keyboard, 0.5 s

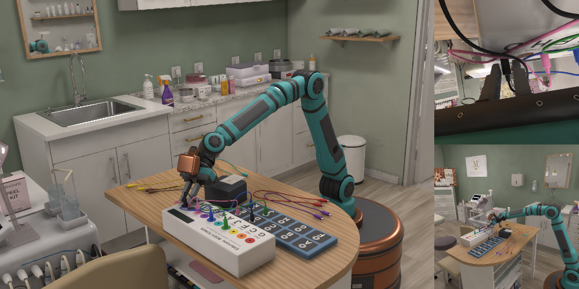R -139 644 1356, -41 59 -70, 86 0 -50, 19. Base. Camera 740, -2 32 95, 100 6 0

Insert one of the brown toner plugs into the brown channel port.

> d16 r53 w22 i5 q11 l2 x1
